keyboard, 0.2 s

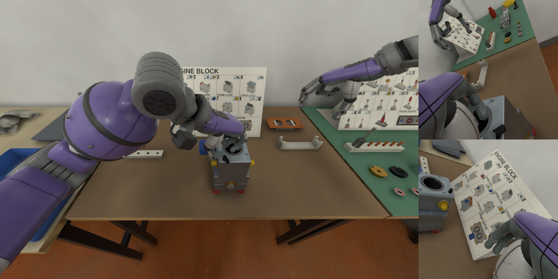R 317 221 346, 0 100 0, -71 0 71, 71, tips 15 4 124, 24 89 125, 6 89 125, -10 40 66. L 42 276 223, 5 100 1, -90 5 -43, 8, tips 18 -31 106, 18 -64 107, 6 -43 74, -10 -40 66. Base. Head 0 45. Camera 1265, 0 71 71, 100 0 0

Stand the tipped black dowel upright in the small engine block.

L> f1 s1 e2 j1
